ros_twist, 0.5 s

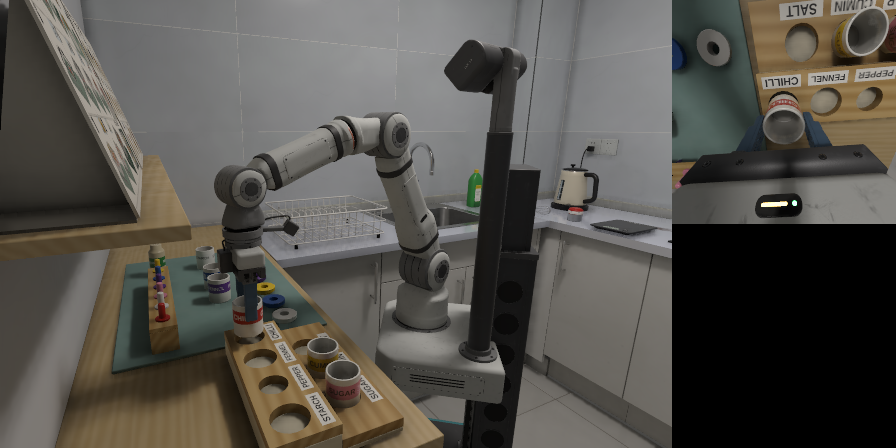R 384 441 112, 0 0 -100, -62 79 0, 53. Base. Camera 84 1053 435, 20 -95 -24, -98 -21 0

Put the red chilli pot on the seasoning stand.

twist: {linear: {x: -0.002, y: -0.002, z: -0.030}, angular: {x: 0.00, y: 0.00, z: 0.00}}
gripper: {position: 0.043}
cmd_vel: {linear: {x: 0.000, y: 0.000}, angular: {z: 0.000}}
